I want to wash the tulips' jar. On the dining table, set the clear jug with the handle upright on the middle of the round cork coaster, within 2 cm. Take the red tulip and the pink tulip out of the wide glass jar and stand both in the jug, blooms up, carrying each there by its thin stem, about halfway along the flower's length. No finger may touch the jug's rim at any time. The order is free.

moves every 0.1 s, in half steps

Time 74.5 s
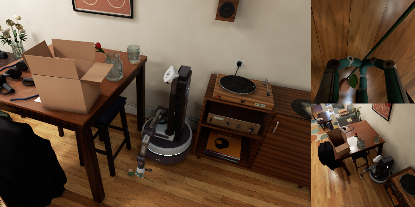C537 R479920540495599490442489419001t500489611i505503610m495503611e498821580

R503472496496474505500
R503472496496476505500
R503474496496478505500
R503476498496480505500
R502480499496484505500
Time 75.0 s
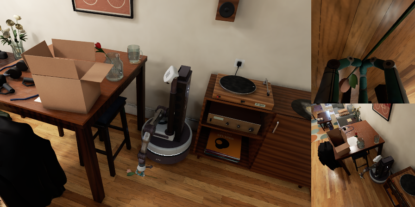C537 R480913539493599485461483409001t500489611i505503610m495503611e498812579

R502488499499490503500
hold
R500498500500500500500
hold
hold
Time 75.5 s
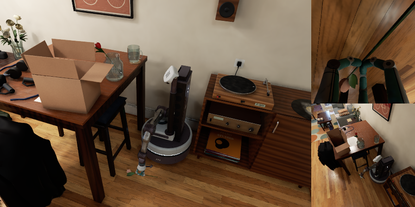C537 R480912538493598484464483408001t500489611i505503610m495503611e499810579

R499490503495492503500
R499478503492484507500
R498466501488478511500
R500458500485472515500
R500452500483468519500
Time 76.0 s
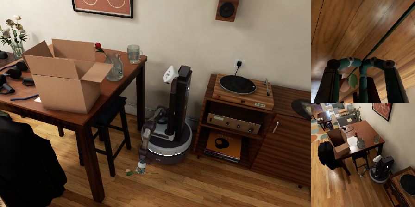C537 R480904538488595473484471406001t500489611i505503610m495503611e499802580

R500452500483468519500
R499452503484468520500
R499452503485468522500
R498452501486468524500
R498454501486470524500
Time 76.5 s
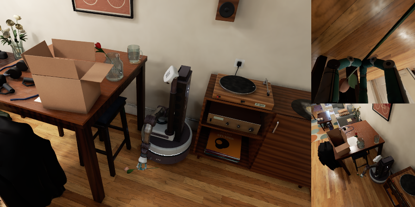C537 R480892538480587455519458411001t500489611i505503610m495503611e500790583

R499454503486472524500
R501454502487472526500
R500454500488472527500
R498452501487474530500
R498452501487474530500
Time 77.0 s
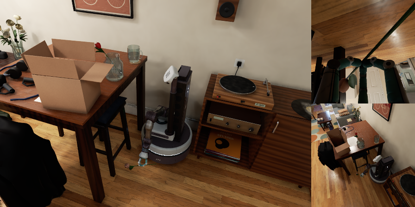C537 R479879538473575439551457425001t500489611i505503610m495503611e502782587

R500454500487476530500
R500454500488476532500
R499454503489478534500
R498454501489478534500
R498454501489480534500
